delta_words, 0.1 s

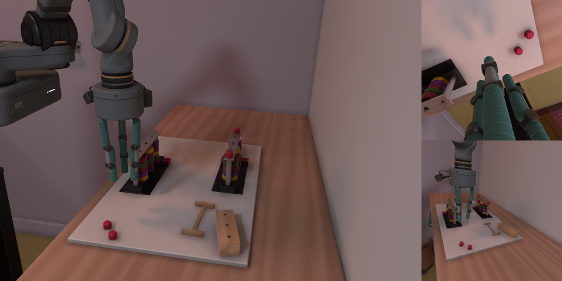R -182 385 745, 1 100 1, 17 0 -99, 35. Base. Camera 504, 1 38 93, 100 -3 0

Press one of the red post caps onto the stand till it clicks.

R left 3 down 25 near 45 cw 2 close 2 B500500500
